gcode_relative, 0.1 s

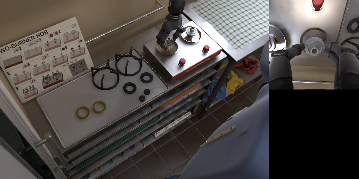R 681 -427 123, 0 0 -100, 19 98 0, 58, tips 0 -41 177, 15 40 178, -15 40 178. Base. Camera 143 457 1229, 34 -40 -85, -71 -70 4

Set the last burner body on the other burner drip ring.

G91 G1 X0.1 Y-0.6 Z-3.1 A0.0 B0.0 C0.0 S43.9
